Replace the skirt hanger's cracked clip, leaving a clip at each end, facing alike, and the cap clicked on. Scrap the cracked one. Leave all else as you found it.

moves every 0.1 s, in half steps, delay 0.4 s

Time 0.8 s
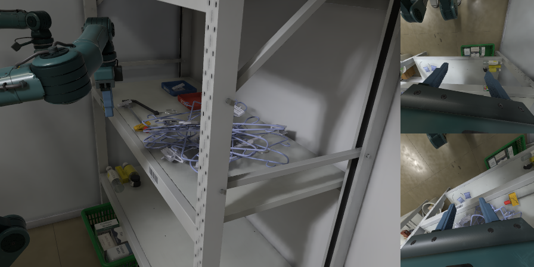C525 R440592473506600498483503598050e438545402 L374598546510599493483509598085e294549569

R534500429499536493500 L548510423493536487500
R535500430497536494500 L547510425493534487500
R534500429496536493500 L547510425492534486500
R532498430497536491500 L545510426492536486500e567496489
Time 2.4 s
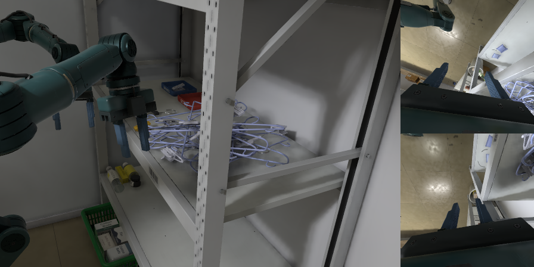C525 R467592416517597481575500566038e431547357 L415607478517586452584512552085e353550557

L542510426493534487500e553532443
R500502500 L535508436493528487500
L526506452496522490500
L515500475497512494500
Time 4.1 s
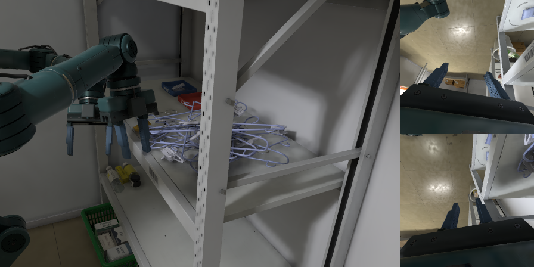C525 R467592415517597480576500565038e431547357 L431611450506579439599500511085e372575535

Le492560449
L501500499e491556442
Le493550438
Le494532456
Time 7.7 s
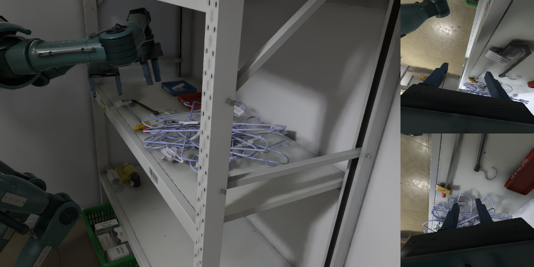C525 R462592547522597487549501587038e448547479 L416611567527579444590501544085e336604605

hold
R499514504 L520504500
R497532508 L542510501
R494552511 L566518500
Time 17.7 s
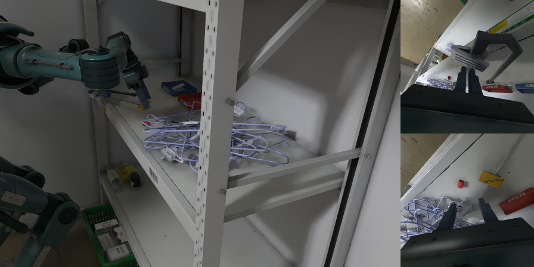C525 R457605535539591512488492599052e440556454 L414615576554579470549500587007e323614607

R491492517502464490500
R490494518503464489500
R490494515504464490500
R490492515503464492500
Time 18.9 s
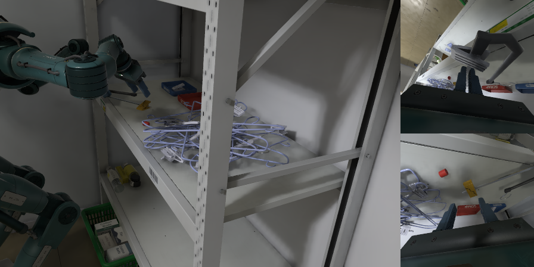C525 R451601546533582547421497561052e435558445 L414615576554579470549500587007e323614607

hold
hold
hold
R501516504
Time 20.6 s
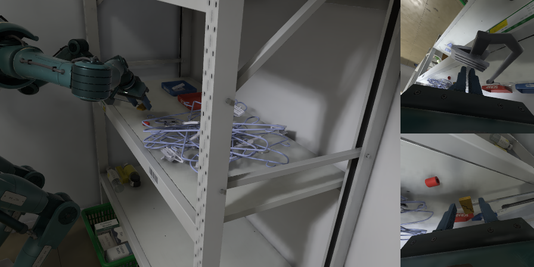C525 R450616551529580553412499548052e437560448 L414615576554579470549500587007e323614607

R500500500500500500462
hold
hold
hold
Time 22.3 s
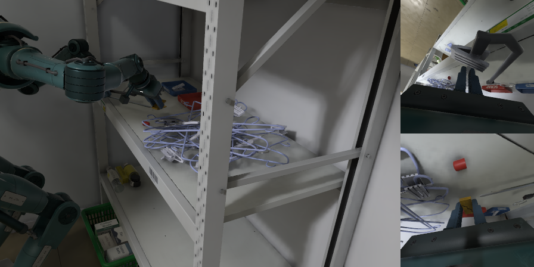C525 R467611546534579551416500555023e435560444 L414615576554579470549500587007e323614607

R542510590504526496500
R541510591504526496500
R539512593504526496500
R541516588503526497500
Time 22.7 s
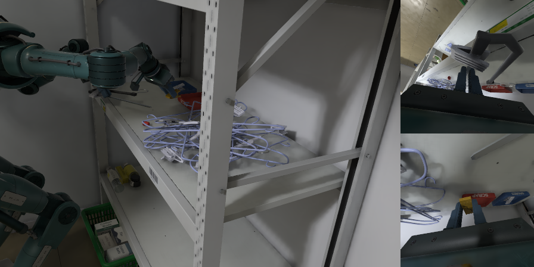C525 R478607562546577544430501571023e444557461 L414615576554579470549500587007e323614607

R541532577503522497500e498510605
R540548562503516497500
R532554539
R521552519
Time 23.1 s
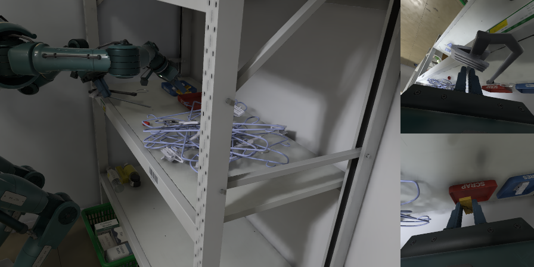C525 R487609581556575536445500584023e449557485 L414615576554579470549500587007e323614607

R511540506
R506526503
R501514501
R500504500500500500523
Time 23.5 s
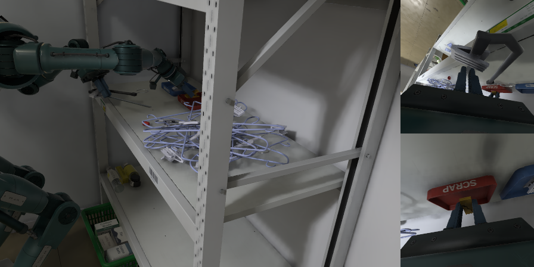C525 R495619593560574531454500589023e448560503 L414615576554579470549500587007e323614607

hold
hold
hold
hold
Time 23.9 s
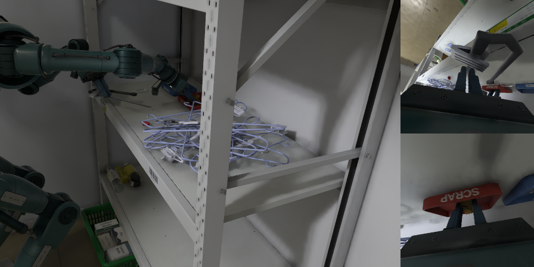C525 R496623593560574532453500589023e447563505 L414615576554579470549500587007e323614607

hold
hold
hold
R496480499
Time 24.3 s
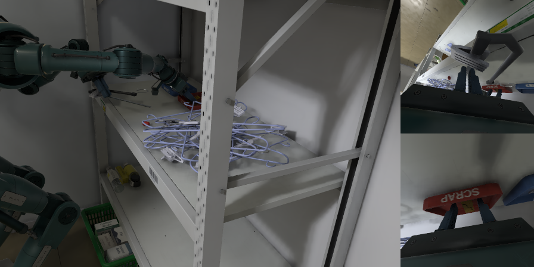C525 R496623593560574532454500589046e447563505 L414615576554579470549500587007e323614607

R492458500
R478438518501500499500
R467436540500500497504
R459452570501500496500
R457476588503500494500
R456490595504500493500
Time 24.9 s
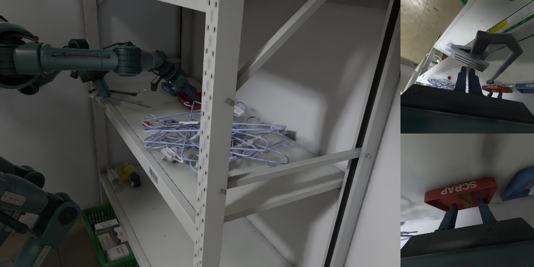C525 R494618593560573532454500589046e448561504 L414615576554579470549500587007e323614607

R454492597503500492500
R456492595503500494500
R459490590503500494500
R466492571503500494500
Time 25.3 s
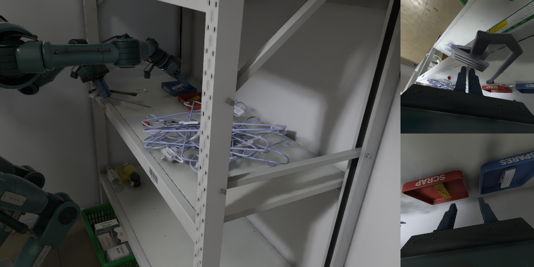C525 R486609609562571533453500588050e445558515 L414615576554579470549500587007e323614607

R475494549503500494500
R488498525
hold
hold
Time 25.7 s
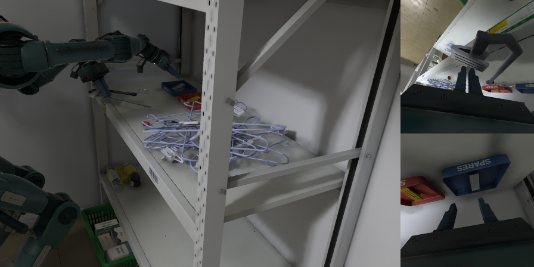C525 R476607630566567534454500589050e432560538 L414615576554579470549500587007e323614607

hold
hold
R506518503
R511536506
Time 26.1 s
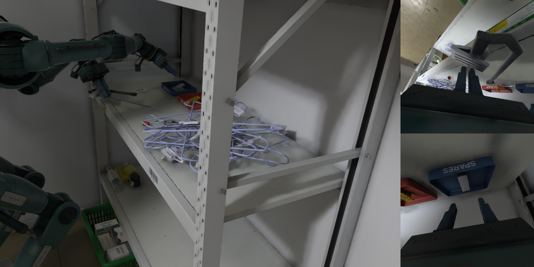C525 R474607633567566535454500589050e429560541 L414615576554579470549500587007e323614607

R514554509500502500500
R514558509
R511550506500502500500
R508536503
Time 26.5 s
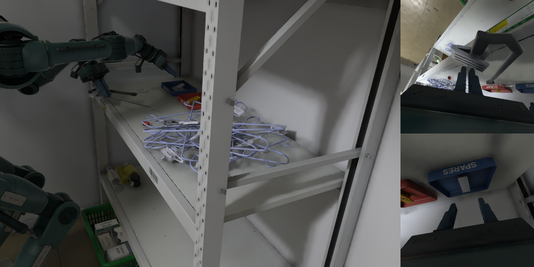C525 R475610634567566535454500589050e429561541 L414615576554579470549500587007e323614607

R504526501
R504524501
R501514501
hold
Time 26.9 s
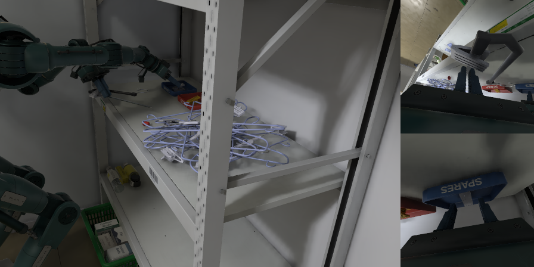C525 R478621635567566534455500589050e425568545 L414615576554579470549500587007e323614607

hold
R500500500500500500460
R500500500500500500460
R500500500500500500460
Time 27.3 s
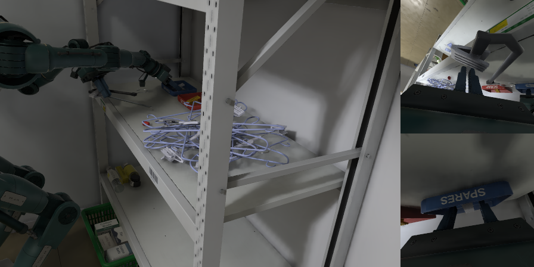C525 R478625636567566534455500589050e422571547 L414615576554579470549500587007e323614607

R500500500500500500460
hold
hold
hold
hold
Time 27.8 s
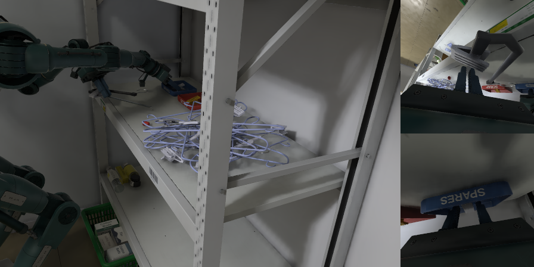C525 R478625636567566534455500589031e422571547 L414615576554579470549500587007e323614607

R496476499
R492450494
R490426481499498501500
R488418464499496501500
R488432436497490503500
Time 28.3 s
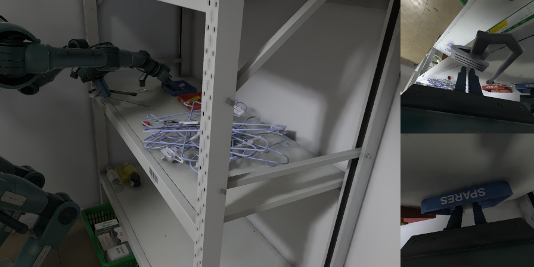C525 R479625635567566534455500589023e422571547 L414615576554579470549500587007e323614607

R488462409496484504500
R489486397496482507500
R489496391496482507500
R489498391494480506500
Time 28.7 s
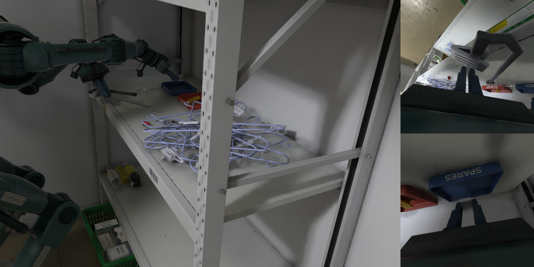C525 R476611632567566535453500589023e431561539 L414615576554579470549500587007e323614607

R491498389493480507500
R489498391493480507500
R489500391494480506500
R491500389494480506500
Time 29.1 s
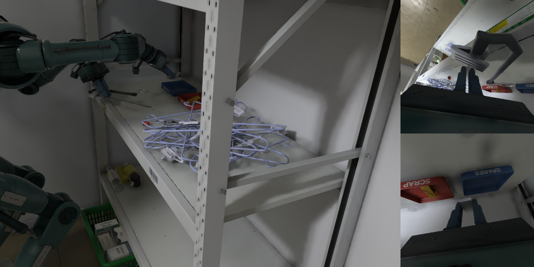C525 R474605611559569541443500582023e445555514 L414615576554579470549500587007e323614607

R491498389494480506500
R489498391494480506500
R489498391494480506500
R488504395494482506500
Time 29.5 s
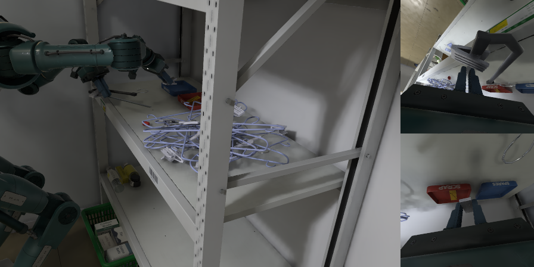C525 R471604588550573547431501572023e449554488 L414615576554579470549500587007e323614607

R488514401496482504500
R486524422496484504500
R485534445496488504500
R487538463497490503500
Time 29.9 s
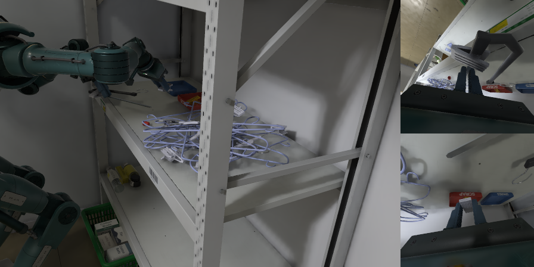C525 R469603561539577551420501560023e442556456 L414615576554579470549500587007e323614607

R489534474499492501500
R492522486499496501500
hold
hold
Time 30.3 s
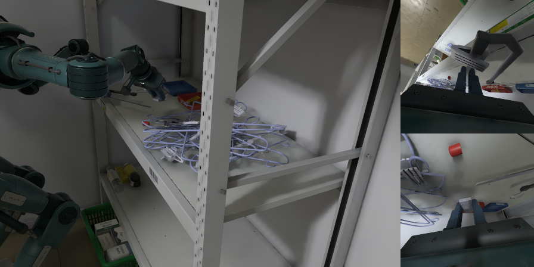C525 R466607547532579552415500552023e435559445 L414615576554579470549500587007e323614607

hold
R496510504
R489520508501500499500
R484520510
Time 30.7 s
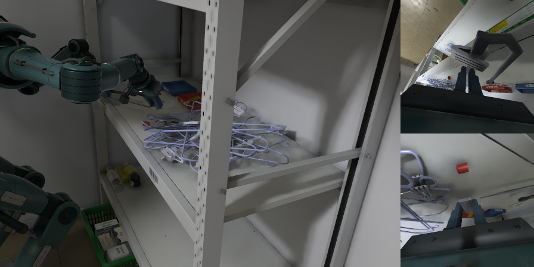C525 R464612544529580553413500549023e433560442 L414615576554579470549500587007e323614607

R484510510501500499500
R486504508
R487502507
R490500507
R490500507
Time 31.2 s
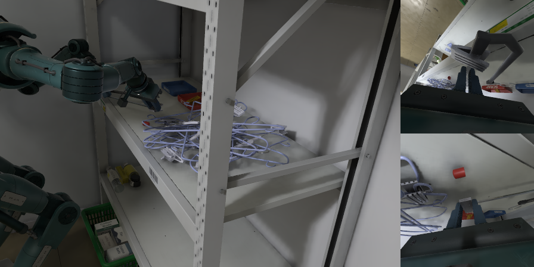C525 R462615545530579553413500549023e434560443 L414615576554579470549500587007e323614607

R493500504
hold
hold
R487500507
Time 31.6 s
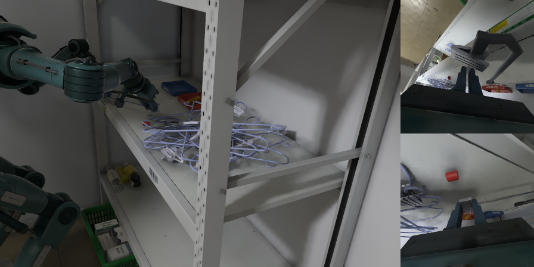C525 R459616547530579553413500549023e435560444 L414615576554579470548500587007e323614607

R477500514
R471500516
R470500518
R471500516
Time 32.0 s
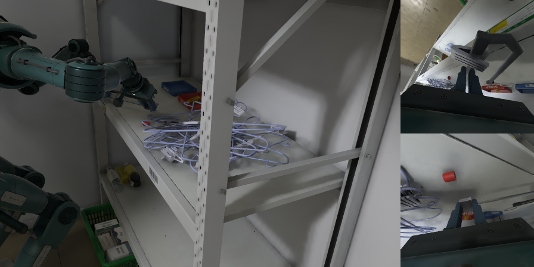C525 R458616547530579553413500549023e435560444 L414615576554579470548500587007e323614607

R473500515500500500521
R484500507
R494500503
hold
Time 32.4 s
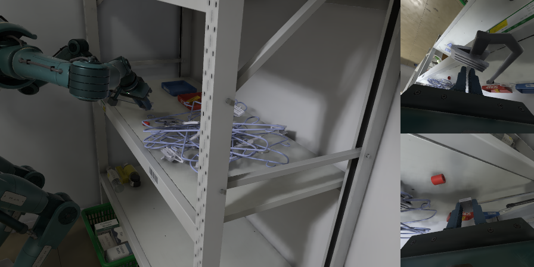C525 R453616550530579553413500549023e437560447 L414615576554579470548500587007e323614607

hold
hold
R495480491
R492462483501502501490
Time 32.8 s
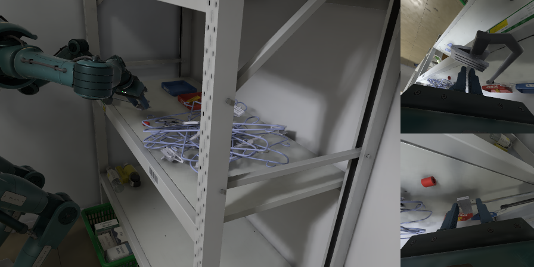C525 R449616552530579553413500549044e438560449 L414615576554579470549500587007e323614607

R496460476499512504500
R503468475498524507500
R509482478498534510500
R512494480497536511500
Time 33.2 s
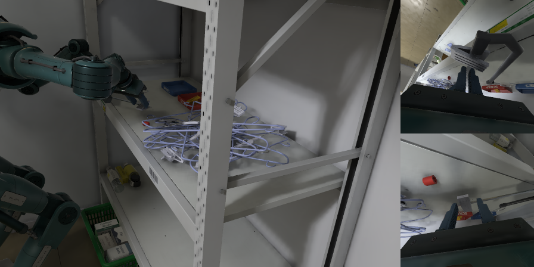C525 R448613551530579553413500549044e437560448 L414615576554579470549500587007e323614607

R513500485496536510500
R514500483496536510500e508490517
R513500482497538511500e508490517
R513500482498536510500e505492514
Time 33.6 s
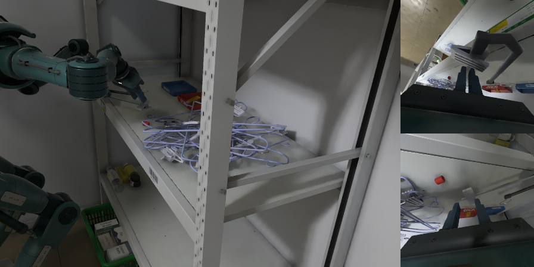C525 R450607546536582545426495567034e436559446 L414615576554579470549500587007e323614607

R512502483498536510500
R512500483496536510500
R510500482496536510500
R510500482497536511500
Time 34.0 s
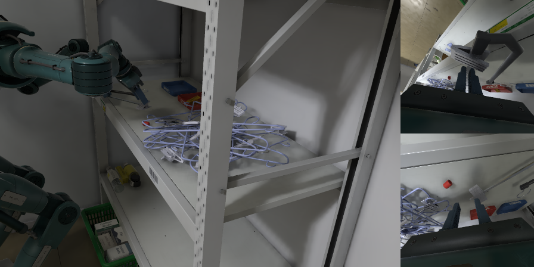C525 R452607542540585534445493583034e438557449 L414615576554579470549500587007e323614606

R510500482498536510500
R512500483497536508500
R509502483497536511500
R507504485497536511500
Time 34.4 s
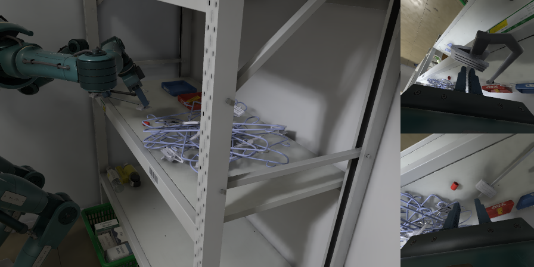C525 R455607538541589521470492595034e440556452 L414615576554579470549500587007e323614607

R504508487496536510500
R504512490496536510500
R502518493498536510500
R499522496498536510500
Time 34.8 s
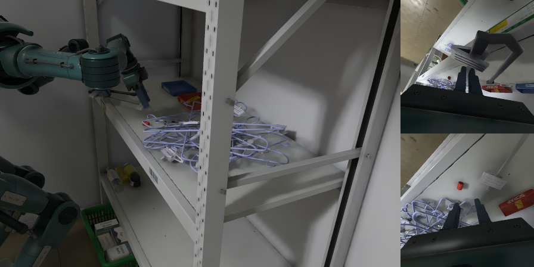C525 R457608535538592508497492600034e441556455 L414615576554579470549500587007e323614607

R496522496497536511500
R497522497497534511500e508494526
R497518497498528507500
R499510499499520504500
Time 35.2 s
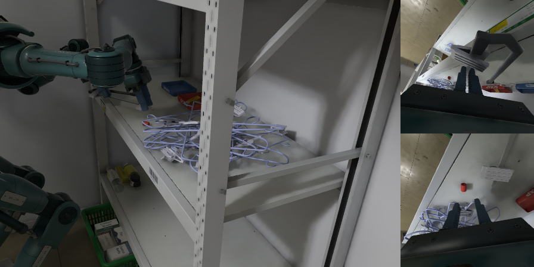C525 R457611533531595496525495597034e443556459 L414615576554579470549500587007e323614607

R497506500
R500502500500502500500
R500500500
hold
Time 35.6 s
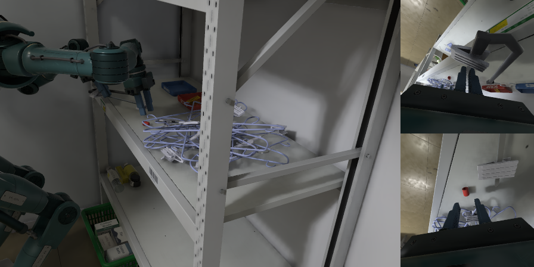C525 R457615532523596488547500588034e445555464 L414615576554579470549500587007e323614606

R500502500
R500518500500502500500
R500534503500504500500
R500538503500504500500
R500536500
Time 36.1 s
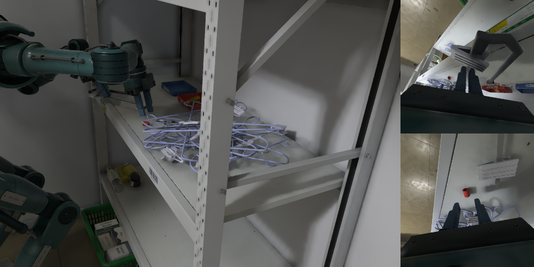C525 R457615532523597487549500587034e445555465 L414615576554579470549500587007e323614606

R500532500
R499526501
R499514501
R500504500
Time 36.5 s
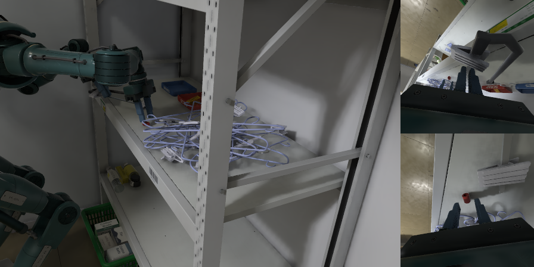C525 R457622532522597486551500586034e445557466 L414615576554579470549500587007e323614606

hold
R500500500500500500466
R500500500
hold
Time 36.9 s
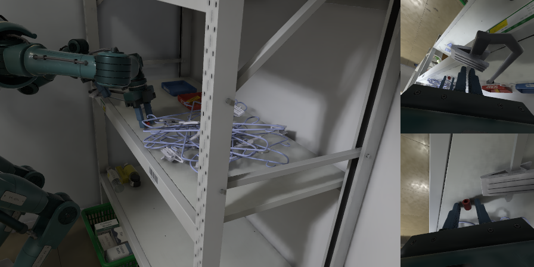C525 R456627532522597486551500586034e446558467 L414615576554579470549500587007e323614606

hold
hold
hold
hold
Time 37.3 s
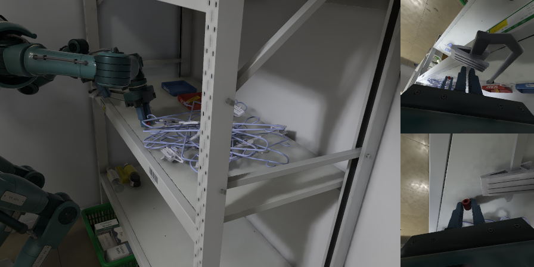C525 R457627532522597487551500586016e446558467 L414615576554579470549500587007e323614606

hold
R503484500
R507470502
R519462520
R532464539500498500500
R539472552500496500500
R536486554
